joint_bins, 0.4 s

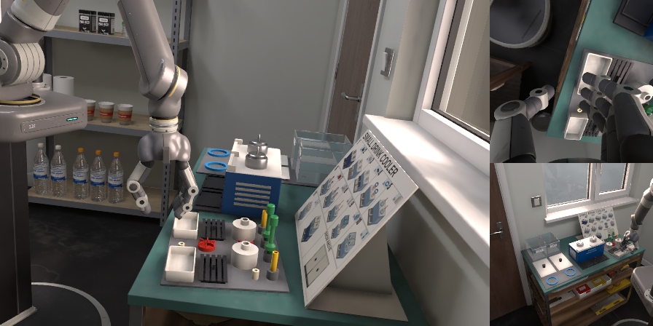R joints -16 29 -18 118 12 38 -68, 542 13 78, 5 5 -100, 76 65 7, 49, tips 0 -44 176, 30 28 178, 0 28 178, -30 28 178. Torso joints 730. Base. Camera 1107 -781 507, -41 86 -31, 88 46 11

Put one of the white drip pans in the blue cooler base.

110 135 120 126 142 123 157 38 128 139 128 128 126 128 128 126 128 128 126 128 128 128 128 128
